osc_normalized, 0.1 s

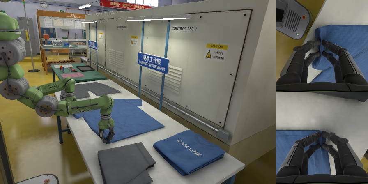R 502 -310 16, 0 0 -100, -100 -2 0, 0, tips 18 -8 147, 18 7 147, -18 5 147, -18 -11 147. L 387 156 17, 1 0 -100, 84 54 1, 0, tips 18 5 147, 18 -11 146, -18 -10 147, -18 6 147. Base. Camera 166 -1199 667, 50 80 -33, 86 -51 5

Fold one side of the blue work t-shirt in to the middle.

[0.000, 0.000, 0.000, 0.000, 0.000, 0.000, 0.99, 0.000, 0.000, 0.000, 0.000, 0.000, 0.000, 0.000, 0.000, 0.000, 0.000, 0.000, 0.000, 0.000, 0.000, 0.000, 0.000, 0.000, 0.000, 1.00, 0.000, 0.000, 0.000, 0.000, 0.000, 0.000, 0.000, 0.000, 0.000, 0.000, 0.000, 0.000, 0.000, 0.000, 0.000]
